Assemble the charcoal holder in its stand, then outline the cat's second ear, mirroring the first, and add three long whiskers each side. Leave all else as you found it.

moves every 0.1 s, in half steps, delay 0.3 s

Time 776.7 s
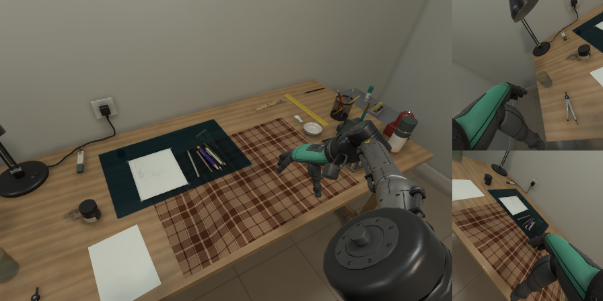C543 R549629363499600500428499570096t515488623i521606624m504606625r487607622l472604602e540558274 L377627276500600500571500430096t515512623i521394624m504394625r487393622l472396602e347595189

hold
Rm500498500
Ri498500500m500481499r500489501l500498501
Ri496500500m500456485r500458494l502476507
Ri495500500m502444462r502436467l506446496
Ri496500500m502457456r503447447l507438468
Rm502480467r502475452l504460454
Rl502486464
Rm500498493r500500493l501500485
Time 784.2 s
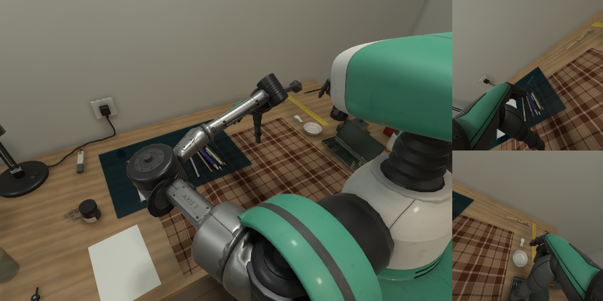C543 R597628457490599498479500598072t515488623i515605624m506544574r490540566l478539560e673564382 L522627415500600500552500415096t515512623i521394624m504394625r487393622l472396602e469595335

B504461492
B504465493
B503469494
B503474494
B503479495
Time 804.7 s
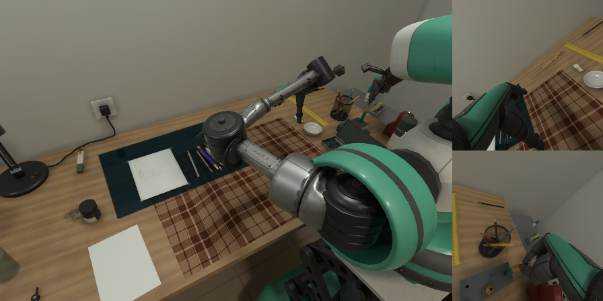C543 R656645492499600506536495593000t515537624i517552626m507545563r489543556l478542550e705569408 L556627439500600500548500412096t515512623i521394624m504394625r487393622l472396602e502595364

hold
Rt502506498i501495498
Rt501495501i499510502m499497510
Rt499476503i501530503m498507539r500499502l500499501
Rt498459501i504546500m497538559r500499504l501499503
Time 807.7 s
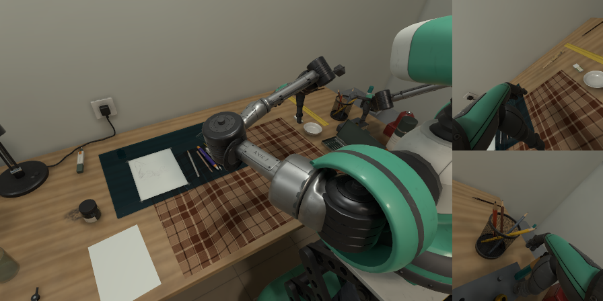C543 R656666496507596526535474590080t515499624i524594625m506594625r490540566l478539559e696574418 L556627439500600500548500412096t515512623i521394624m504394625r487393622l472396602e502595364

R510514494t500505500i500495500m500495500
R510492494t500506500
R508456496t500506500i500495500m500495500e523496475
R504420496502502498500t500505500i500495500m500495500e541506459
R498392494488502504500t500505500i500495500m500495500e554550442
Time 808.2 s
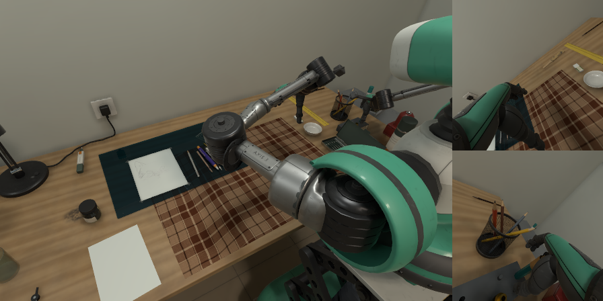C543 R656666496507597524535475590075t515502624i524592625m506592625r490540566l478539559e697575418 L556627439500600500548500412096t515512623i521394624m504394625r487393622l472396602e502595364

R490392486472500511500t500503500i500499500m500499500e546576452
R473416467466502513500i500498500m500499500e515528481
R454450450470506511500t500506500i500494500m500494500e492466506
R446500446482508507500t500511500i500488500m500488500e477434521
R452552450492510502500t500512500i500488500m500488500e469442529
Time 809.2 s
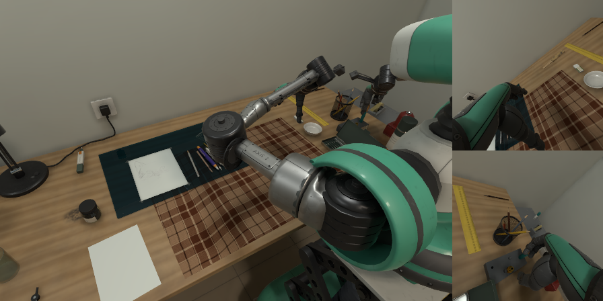C543 R645652481500600501543499590035t515521624i524571625m506572625r490540566l478539559e702573412 L556627439500600500548500412096t515512623i521394624m504394625r487393622l472396602e502594364

R500506498500500500500t500502501r500500501e498500502
Rt500501500
Rt500506499i500497499m500497499r500500498l500500499
R500500500t499500500i500501500m500499500r500500499l500500501
R500516500t500505499i500498500m500497499l500500499
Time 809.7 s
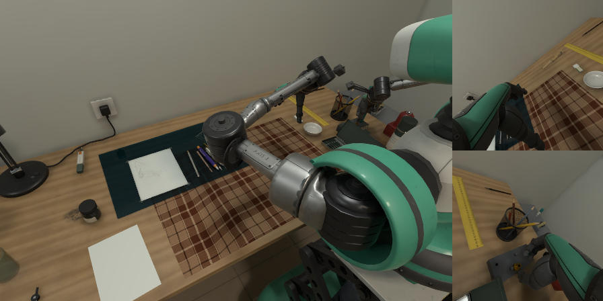C543 R645660481499600501544499590030t515523624i524569625m506569625r490540566l479539559e698571416 L556627439500600500548500412096t515512623i521394624m504394625r487393622l472396602e502595364

R500534500t500499501i500501501m500501501r500500501l500500501
R500544498m500501500
R500546500i500501500
R500536500m500501500
R500522500
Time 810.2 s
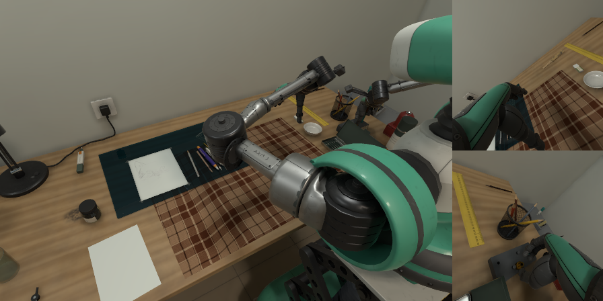C543 R645665481499600501544500590025t515526624i524568625m506567625r490540565l479539559e696571418 L556627439500600500548500412096t515512623i521394624m504394625r487393622l472396602e502595364

hold
hold
Rt500503500i500498500m500498500
Rt500506500i500496500m500495500
Ri500496500
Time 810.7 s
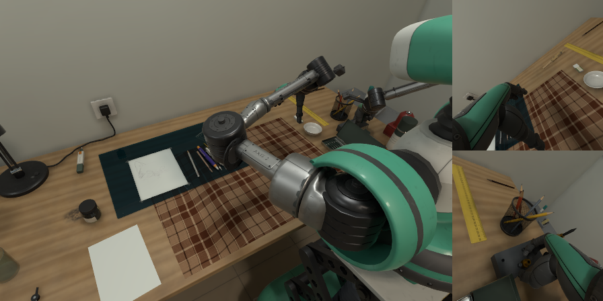C543 R645671482499600501544499590028t515525625i524568625m506568625r490540566l479539560e692572421 L556627439500600500548500412096t515512623i521394624m504394625r487393622l472396602e502595364

Rt500507499i500495500m500495500
Rt500506499i500495500m500495500
Rt500506500i500495500m500495500
Rt500504500i500495500m500499500
Rt500502499i500499500m500498499
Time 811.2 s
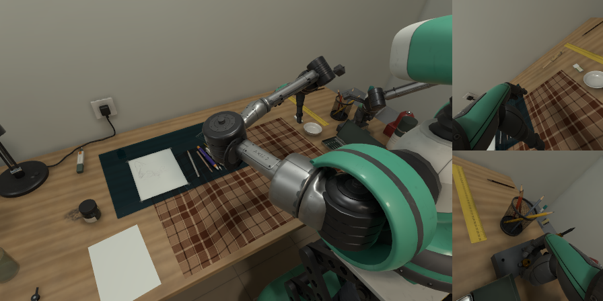C543 R645671481499600501544500590017t515531625i524563625m506563625r490540566l479539560e693572421 L556627439500600500548500412096t515512623i521394624m504394625r487393622l472396602e502595364

Rt501509497i499497499m500495498r500500498l500500498
Rt502516494i499494497m500491496r500500497l501500497
R500502500t502519493i498492497m499490496
Rt502519493i499492497m499489495r500500497l501501497
Rr500500497
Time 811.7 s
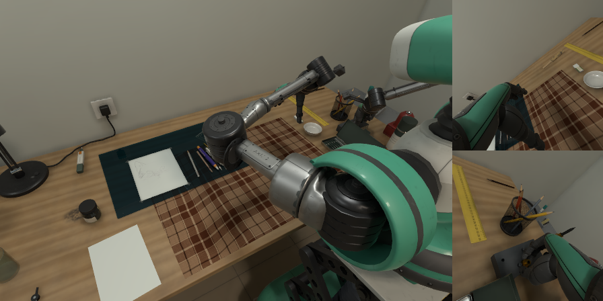C543 R645671482499600501544500590011t515533624i523559625m506561625r490540565l479539559e693572421 L556627439500600500548500412096t515512623i521394624m504394625r487393622l472396602e502595364

Rm500490496l500500498
Rr500500497l500500498
R500500500
R500492500t501518494r500501497l500501498
R500480500
R500460500r500501498l500501498
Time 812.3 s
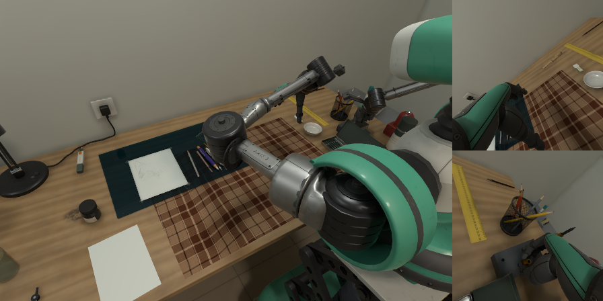C543 R645671481499600501544500590009t515535624i524558625m506559625r490540560l479540555e692572421 L556627439500600500548500412096t515512623i521394624m504394625r487393622l472396602e502595364

R500442500
R500424500500492500500
R502414498500484500500r500501499l500501499
R504428498500474500500
R500450498500466500500e554612444
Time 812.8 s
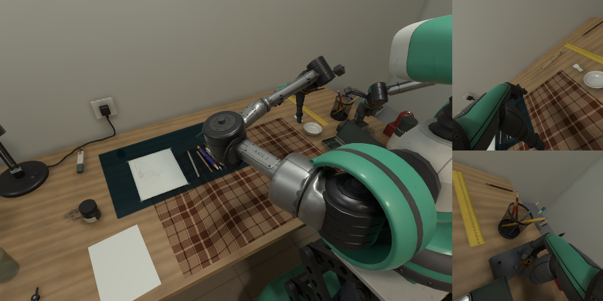C543 R645664482499600501544499590009t515535624i524558625m506560625r490541557l478541552e696572418 L556627439500600500548500412096t515512623i521394624m504394625r487393622l472396602e502595364

R496462500500460500500r499501499e536650447
R498464500500458500500
R506462500500450498500
R508452504500428498500
R514454508500408498500
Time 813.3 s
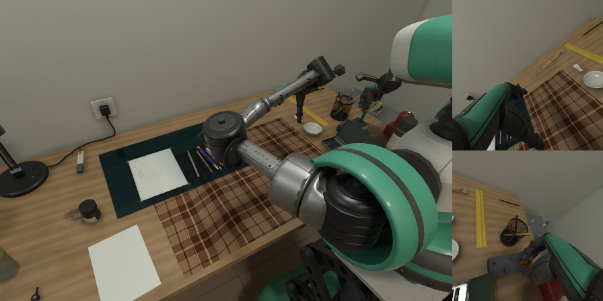C543 R645647481498600501520499598009t515535624i524558625m506560625r490542556l478542551e709592404 L556627439500600500548500412096t515512623i521394624m504394625r487393622l472396602e502595364

R523470517500398500500
R527488525500396500500
R525496527500396500500
R521498523502406500500
R515498517502430502500
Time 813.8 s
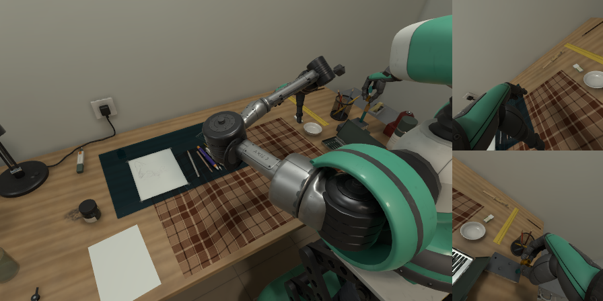C543 R648637483499600500454500589009t515535624i524558625m506560625r490543556l478542551e711607396 L556627439500600500548500412096t515512623i521394624m504394625r487393622l472396602e502595364

R512500510500450502500
R514500506500458500500
R514498508502462500500
R502504508500456500500e452428546
R506504512500446500500e444464556
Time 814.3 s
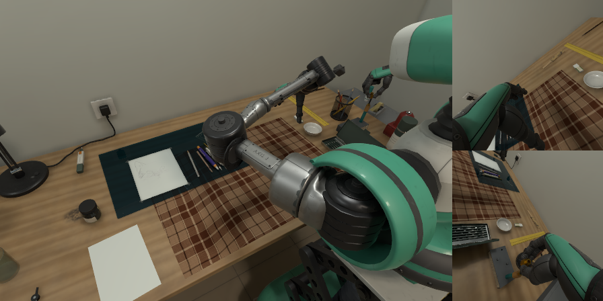C543 R652637488499600499406500535009t515535624i524558625m506560625r490543556l478542551e709589406 L556627439500600500548500412096t515512623i521394624m504394625r487393622l472396602e502595364

R506504514500442500500e442488556
R504506508500452502500e456508546
R504504504500468502500e471510529
hold
R502500498500496500500
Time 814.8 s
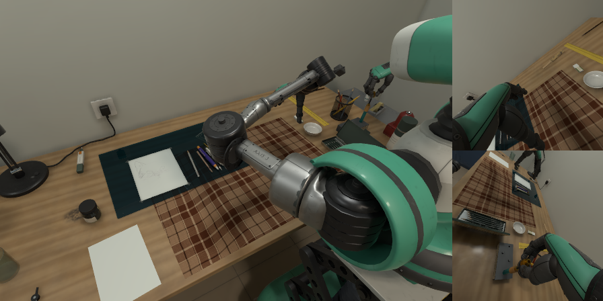C543 R655638491500600500400500493009t515535624i524558625m506560625r490543556l478542551e697571417 L556627439500600500548500412096t515512623i521394624m504394625r487393622l472396602e502595364

hold
hold
R500498500500516500500
R502496498500532500500
R504496496500550502500
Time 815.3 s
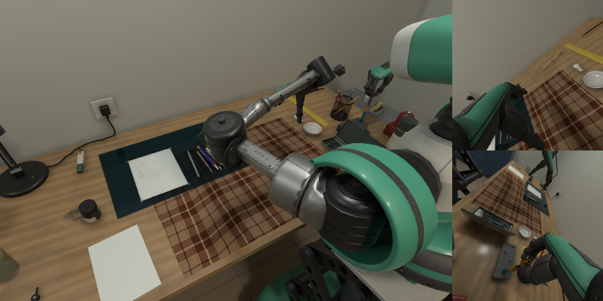C543 R656638491499600500402499479009t515535624i524558625m506560625r490543556l478542551e693573421 L556627439500600500548500412096t515512623i521394624m504394625r487393622l472396602e502595364

R504496498502562502500
R500498498502564502500
R498500498502558502500
R498500500502546502500
R498500500502532502500
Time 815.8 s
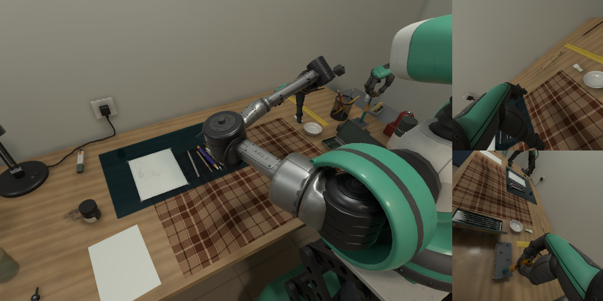C543 R657638491499600500401499511009t515535624i524558625m506560625r490543556l478542551e703577413 L556627439500600500548500412096t515512623i521394624m504394625r487393622l472396602e502595364

R500500500502518502500t501517494m500489495
hold
hold
hold
hold
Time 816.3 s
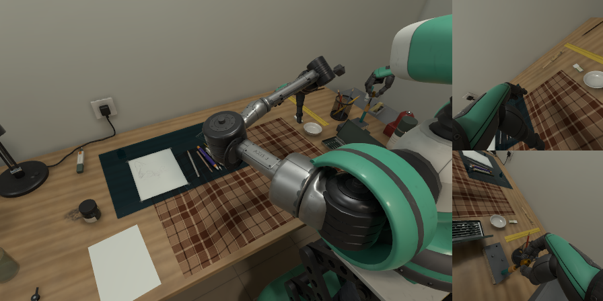C543 R656638491497600503411496546009t515535624i524558625m506560625r490543556l478542551e710592403 L556627439500600500548500412096t515512623i521394624m504394625r487393622l472396602e502595364

R500504500500500498500
R500508500
R500508498
R500508498
R500510500
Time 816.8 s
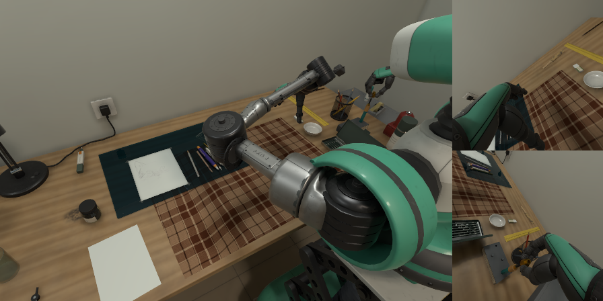C543 R656638491498600503412497547009t515535624i524558625m506560625r490543556l478542551e710593403 L556627439500600500548500412096t515512623i521394624m504394625r487393622l472396602e502595364

R500512500
R500512500
R500512498
R500510500
R500510500500494500500
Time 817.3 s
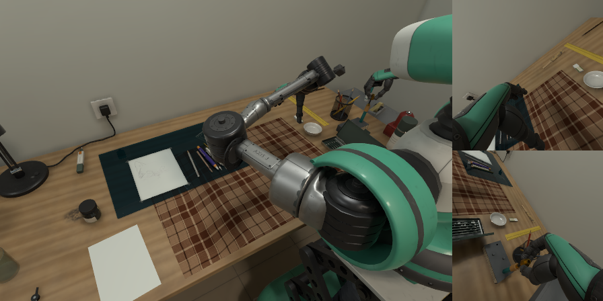C543 R656641491498600503412497547009t515535624i524558625m506560625r490543556l478542551e710593403 L556627439500600500548500412096t515512623i521394624m504394625r487393622l472396602e502595364

R500508500500480500500
R500506500500468500500
R500502500500462500500e477430535
R502504500500462500500
R500508500500462500500
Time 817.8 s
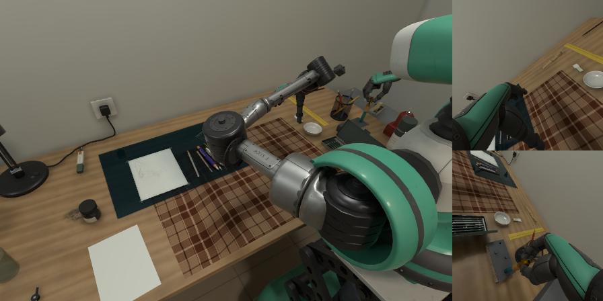C543 R656644491497600503408497538009t515535624i524558625m506560625r490543556l478542551e709590405 L556627439500600500548500412096t515512623i521394624m504394625r487393622l472396602e502595364

R500510500500460500500
R500500500500502500500
hold
hold
R502498498
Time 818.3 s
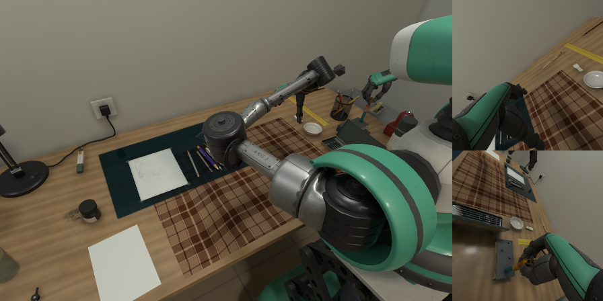C543 R656646491497600502400497506009t515535624i524558625m506560625r490543556l478542551e701576414 L556627439500600500548500412096t515512623i521394624m504394625r487393622l472396602e502595364

hold
hold
hold
R500496500
R500494500498500500500
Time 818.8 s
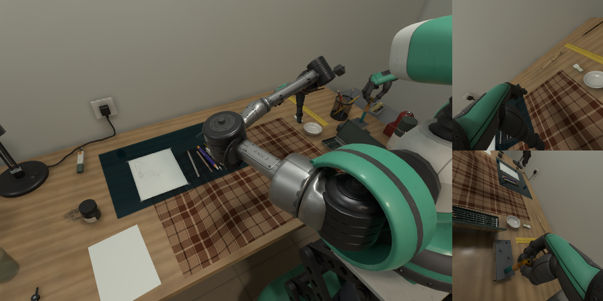C543 R656645491497600502401497516009t515535624i524558625m506560625r490543556l478542551e703578412 L556627439500600500548500412096t515512623i521394624m504394625r487393622l472396602e502595364

R500494500498488500500
R500498500500474500500
R500502500500464500500
R500504500500462500500
R500504500500462498500
R500502500500462498500e461502535
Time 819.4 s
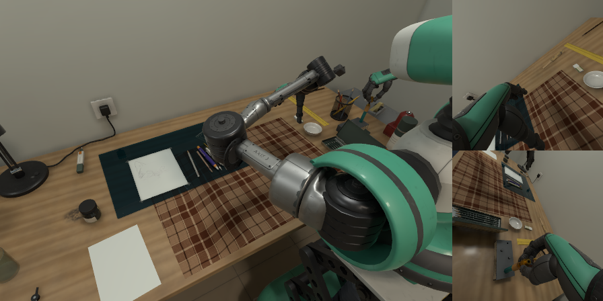C543 R656644491497600502400497507009t515535624i524558625m506560625r490543556l478542551e701576414 L556627439500600500548500412096t515512623i521394624m504394625r487393622l472396602e502595364

R498502500500460500500
R498504500500462500500
R500502502500462500500
R500502500500462500500
R500506500500462500500
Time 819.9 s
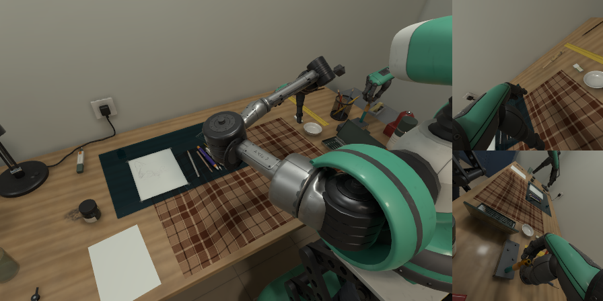C543 R656645491497600501404497472009t515535624i524558625m506560625r490543556l478542551e691575423 L556627439500600500548500412096t515512623i521394624m504394625r487393622l472396602e502595365

R500508500500462500500
R500506500498472498500
R500504500
R500504500
R500506498
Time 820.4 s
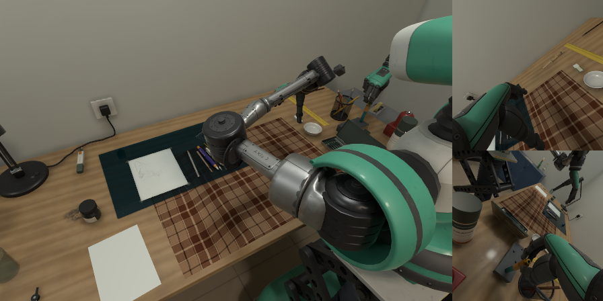C543 R656647492496600500419497441009t515535624i524558625m506560625r490543556l478542551e679578430 L556627439500600500548500412096t515512623i521394624m504394625r487393622l472396602e502595365

R500506500
R500506500
R500504500
hold
hold
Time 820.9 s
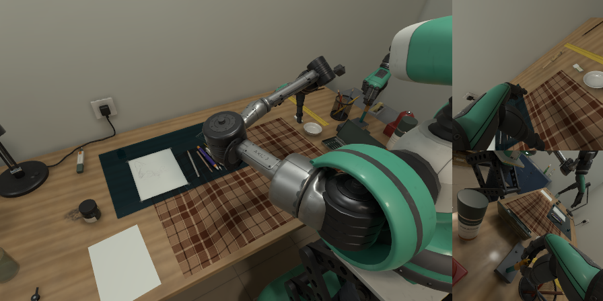C543 R656648492497600499422497437009t515535624i524558625m506560625r490543556l478542551e676580432 L556627439500600500548500412096t515512623i521394624m504394625r487393622l472396602e502595365

R500502500500526500500t502521492i498491497m499487493
R500502500500556500500t503524490i497489496m499485492
R506502498502586500500t503525489
R506502496502604500500
R502502496502602502500
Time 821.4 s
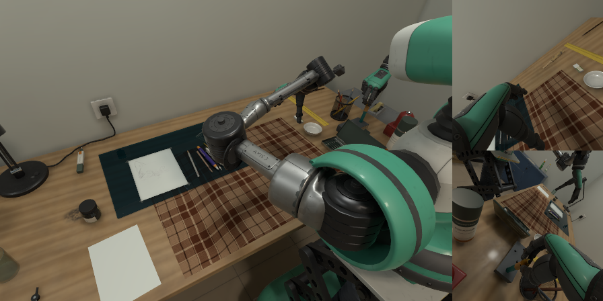C543 R656649492498600499415497447009t515535624i524558625m506560625r490543556l478542551e678579431 L556627439500600500548500412096t515512623i521394624m504394625r487393622l472396602e502595365

R500502496500592502500
R496504498500584502500
R494504498500580502500e552596430
R496504500500578500500
R502502500500580500500
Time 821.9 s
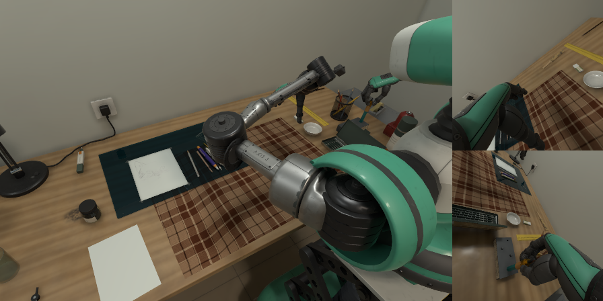C543 R657649491498600501404498528009t515535624i523558625m506560625r490543556l478542551e704580412 L556627439500600500548500412096t515512623i521394624m504394625r487393622l472396602e502595365

R502502500502586500500
R502502500500590500500e507530476
R500502500500594500500
R500502500500596498500
R500502500500598498500
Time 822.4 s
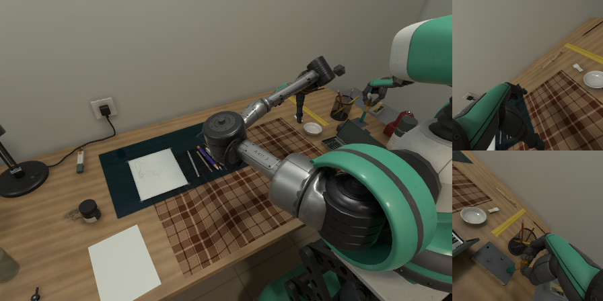C543 R656649491498600503448496585008t515535624i523558625m506560625r490543556l478542551e712599398 L556627439500600500548500412096t515512623i521394624m504394625r487393622l472396602e502595364

R500502500498602500500
R502502500498604500500
R504502502498610498500
R502502502498616498500
R500500502498620498500
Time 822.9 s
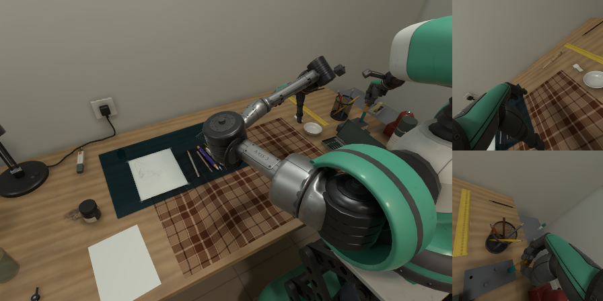C543 R655649492499600504532497595009t514535624i523558625m506560625r490543556l478542551e710591404 L556627439500600500548500412096t515512623i521394624m504394625r487393622l472396602e502595365

R500500500498620498500
R500500500498618500500
R500500500498618500500
R500502500498620500500e407520541
R500502500498618500500
